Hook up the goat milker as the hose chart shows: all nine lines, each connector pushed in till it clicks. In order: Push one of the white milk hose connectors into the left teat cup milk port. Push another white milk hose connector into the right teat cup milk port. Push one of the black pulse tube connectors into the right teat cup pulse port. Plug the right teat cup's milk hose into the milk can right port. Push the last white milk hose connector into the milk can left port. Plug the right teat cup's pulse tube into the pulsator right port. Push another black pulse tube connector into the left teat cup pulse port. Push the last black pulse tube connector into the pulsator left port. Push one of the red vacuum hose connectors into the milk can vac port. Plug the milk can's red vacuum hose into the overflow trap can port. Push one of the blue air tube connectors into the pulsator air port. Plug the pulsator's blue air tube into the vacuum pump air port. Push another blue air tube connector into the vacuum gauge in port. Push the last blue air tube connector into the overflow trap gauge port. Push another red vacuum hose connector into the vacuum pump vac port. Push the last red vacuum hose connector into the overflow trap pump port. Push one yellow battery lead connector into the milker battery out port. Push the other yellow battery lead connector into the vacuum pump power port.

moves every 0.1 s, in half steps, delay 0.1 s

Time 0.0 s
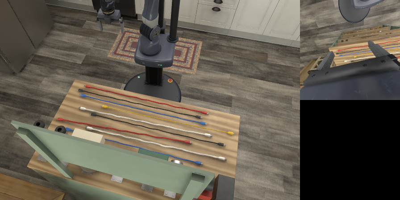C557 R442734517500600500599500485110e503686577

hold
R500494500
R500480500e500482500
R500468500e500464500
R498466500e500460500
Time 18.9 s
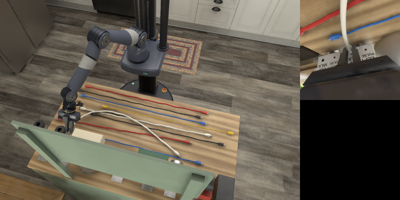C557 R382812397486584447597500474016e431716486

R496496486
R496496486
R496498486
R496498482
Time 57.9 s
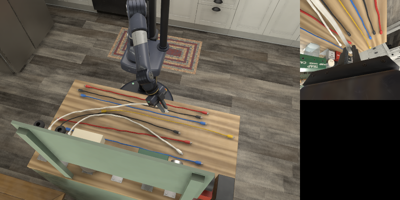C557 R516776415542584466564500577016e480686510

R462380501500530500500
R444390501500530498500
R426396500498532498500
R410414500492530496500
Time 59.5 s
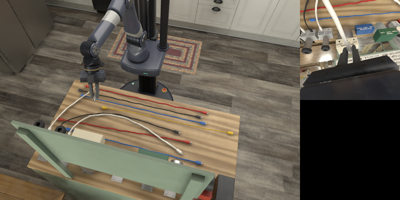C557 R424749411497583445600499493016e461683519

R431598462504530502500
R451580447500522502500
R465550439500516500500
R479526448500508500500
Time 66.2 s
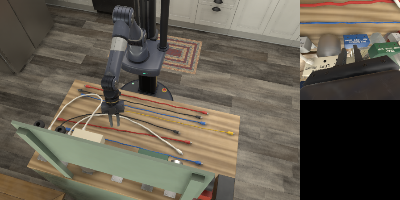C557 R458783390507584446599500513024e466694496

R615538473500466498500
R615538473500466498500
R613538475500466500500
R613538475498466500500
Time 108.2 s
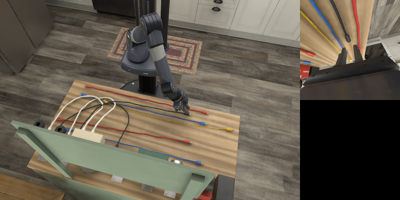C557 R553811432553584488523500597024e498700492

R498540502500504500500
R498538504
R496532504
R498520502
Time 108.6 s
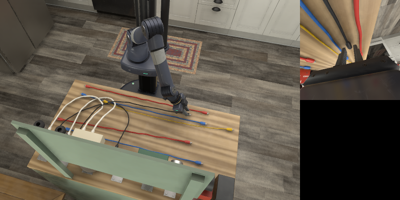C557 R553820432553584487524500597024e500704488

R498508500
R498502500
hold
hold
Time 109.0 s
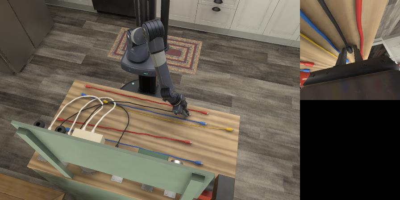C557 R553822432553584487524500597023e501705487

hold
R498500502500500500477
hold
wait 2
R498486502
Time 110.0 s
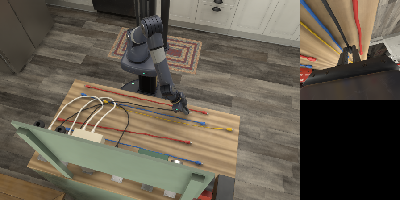C557 R552811432552584485529500596015e497697496

R488376498500526500500
R486376498500528500500
R486376498500528500500
R482376498500528500500
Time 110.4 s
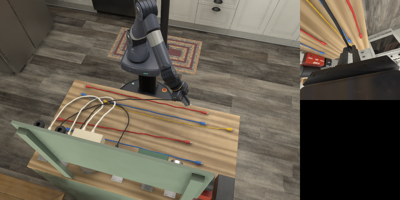C557 R549783431548584474548500588015e490686513

R472378497500528500500
R458382497500528500500
R442390499500530498500
R424402500496530496500
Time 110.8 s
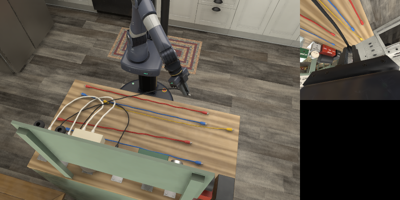C557 R542757430541584464565500576015e483680526

R408418500492528492500
R394436502490528490500
R382454503490528494500
R378472503494528498500
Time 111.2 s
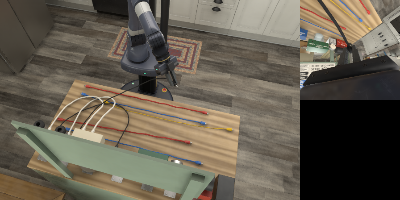C557 R521740430537579451580500560015e476678541

R374488505498530498500
R370496505500530500500
R370500505500530502500
R370502503500530502500
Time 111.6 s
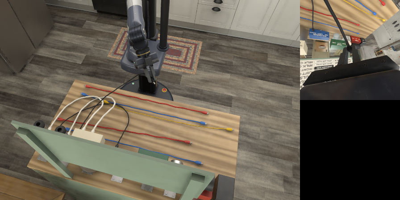C557 R493737430526577442591499541015e475678549

R370502503500530502500
R370502503500528502500
R368502503500530500500
R370502503500530500500
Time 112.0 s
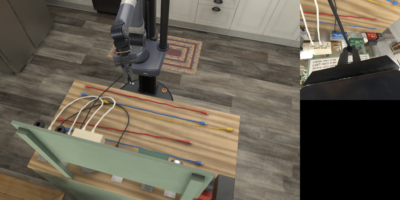C557 R464737431513577438598500520015e475678550

R370502503500530502500
R368502503500530502500
R368502503500530502500
R368502503502530502500
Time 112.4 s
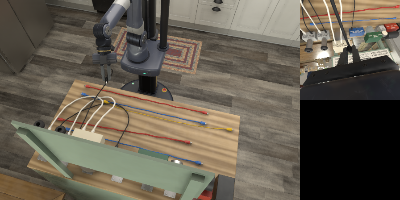C557 R436737432499577436600499497015e473678544

R366500503500530502500
R382502503500526500500
R412502502500518500500
R444502501500510502500
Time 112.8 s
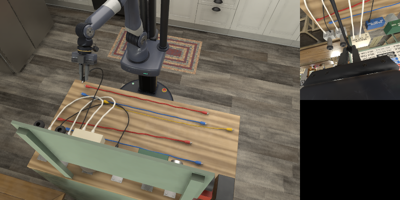C557 R410737433486577438597499477015e467679536

R476500501500504502500
hold
hold
hold
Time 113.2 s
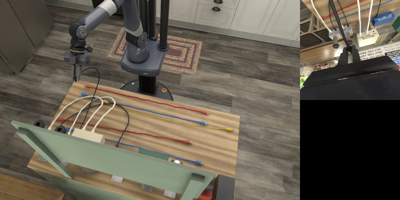C557 R405737433483577439597500474015e466679535

hold
hold
R502502500
hold
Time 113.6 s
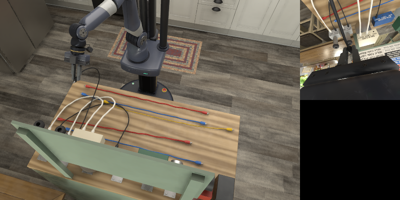C557 R405737433484577439597500474015e466679535

hold
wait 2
B500503500
B500511500
B500522500
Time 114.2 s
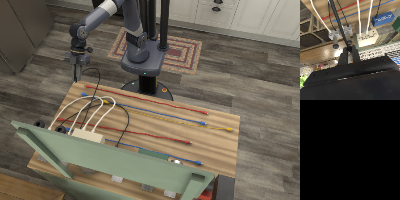C557 R406737432484577439597500474015e468679535

R506498500 B500533500
B500544500
B500552500
B500557500
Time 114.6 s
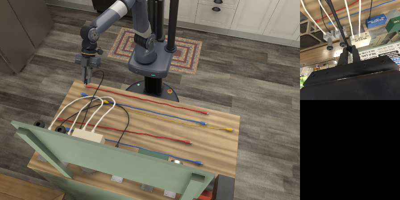C557 R424737427484577439597500474015e485679530

B500562500
B499564500
B499565500
B500560500
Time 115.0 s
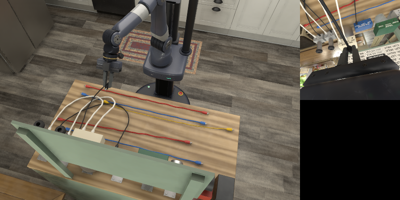C557 R452737420483577439597500474015e513679523

B500555500
B500550500
B500542500
B500531500
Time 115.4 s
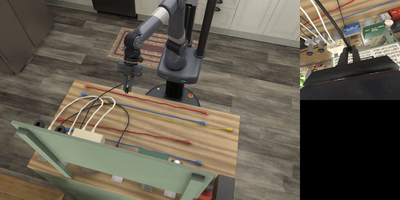C557 R474737415483577439597500474015e534679518

B500520500
B500508500
hold
hold
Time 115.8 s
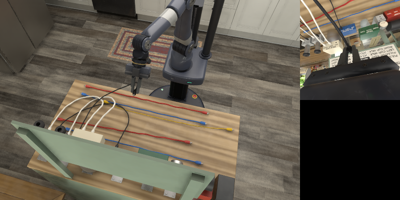C557 R478737413483577439597500474015e539679516

hold
hold
hold
hold
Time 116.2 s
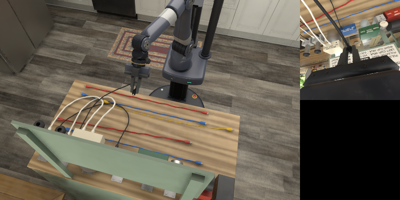C557 R478737413484577439597500474015e539679516

hold
R494524492506500498500
R490552482512500498500
R483582468514500496500
R477602461514500496500
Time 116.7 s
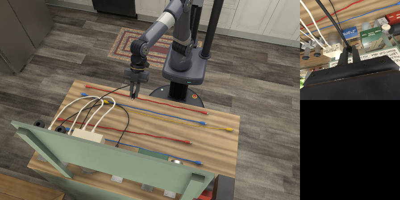C557 R476748410485582445597500474015e534681509

R475612459
R477612461
R479608460
R479610460
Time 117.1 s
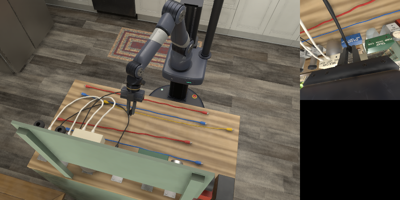C557 R471773400486584448597500475015e523688494

R475610457
R475602453
R475578443
R479546438
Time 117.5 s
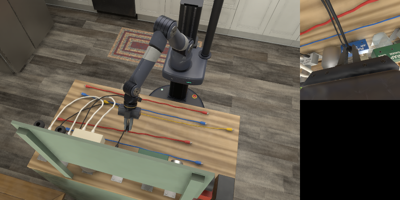C557 R465796389486584448597500474015e514700479

R485522448
R489506466
R496496484
hold
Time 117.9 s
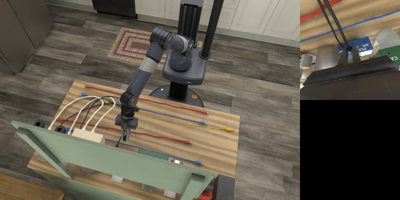C557 R463799380486584448597500474015e511706473

R500496500
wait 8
R500498504
hold
hold
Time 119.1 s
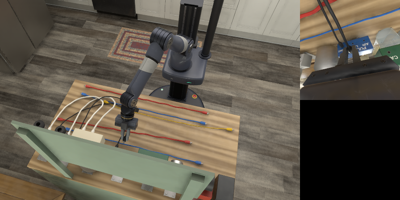C557 R463799380486584447597500474015e511706473

hold
R504512502
R506528500
R506542496
R506548494
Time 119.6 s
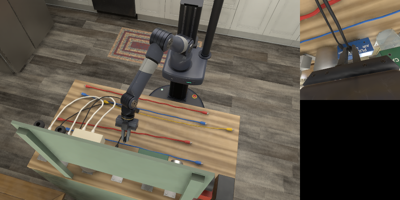C557 R463803380486584447597500474015e510708471

R504542490
R502530488
R500518488
R498508486
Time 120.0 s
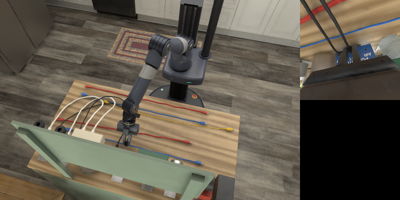C557 R464812377486584448597500474015e509713467

R498502488
R498498488
R496498486
R496498484
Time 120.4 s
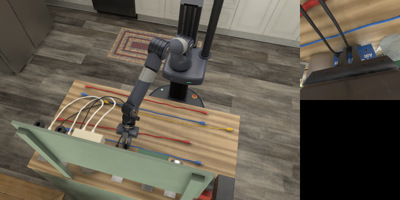C557 R463812374486584447597500474015e509716465

R496498484
R494498482
R494498480496500502500
R494498480494502502500
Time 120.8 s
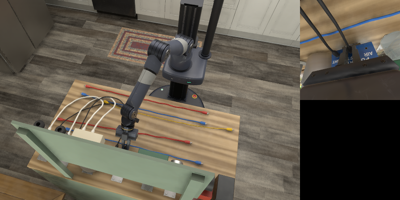C557 R463812371487584448597500475015e508718463

R494498480498502500500
R496498488504500500500
R496498492
R498500498494500502500
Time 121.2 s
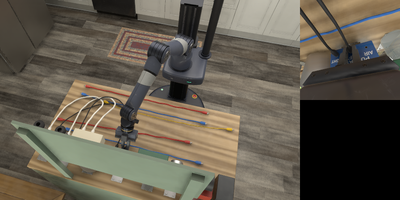C557 R462812370487586450597500474015e508719462

hold
R498498498
hold
hold
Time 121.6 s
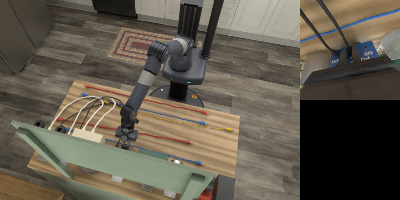C557 R462812370486584448597500474015e508718463

R500498502500500500500
hold
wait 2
R500498502500500500510
R500498502500500500509
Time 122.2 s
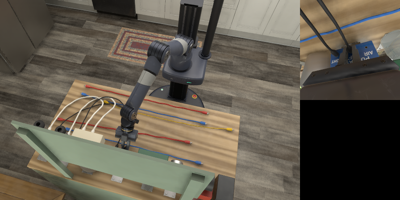C557 R462812370486585448597500474016e508718463

hold
hold
R502492508498500500500
R508476522498500502500
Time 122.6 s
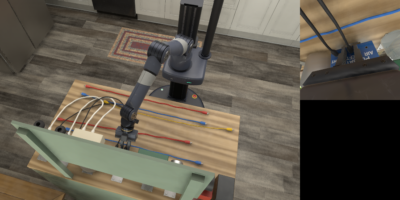C557 R462812371487585448597500474024e508717463

R523462541498496502500
R549456557500488500500
R569462558500476500500
R581478542500460500500
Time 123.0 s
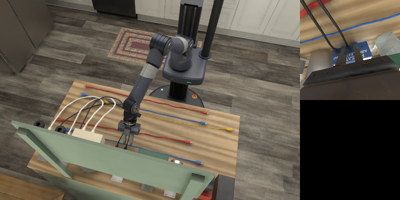C557 R470804380489584447598500481024e514705472

R585494524500452498500
R590502514500448498500
R590506510500448500500
R590506506500448500500
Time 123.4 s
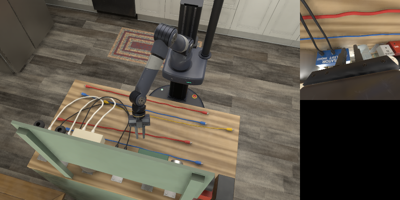C557 R489803385508584446599500516024e517701475

R588508504500448498500
R588510502500448498500
R584510502500450500500
R584510502500450500500
